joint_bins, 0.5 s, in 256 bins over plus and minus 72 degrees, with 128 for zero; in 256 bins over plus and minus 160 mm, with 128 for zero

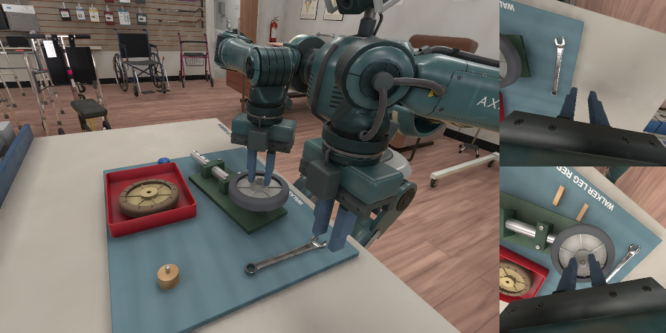R joints 99 -13 -91 68 -81 91 -144, 410 154 108, 0 0 -100, -71 70 0, 22. L joints 111 71 -100 106 99 -97 36, 418 357 134, 0 0 -100, 0 100 0, 22. Torso joints 266. Base. Camera 649 541 382, -42 -76 -48, -89 46 5

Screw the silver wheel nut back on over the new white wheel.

128 128 128 128 128 128 131 0 128 128 128 128 128 128 128 51 128 128 128 128
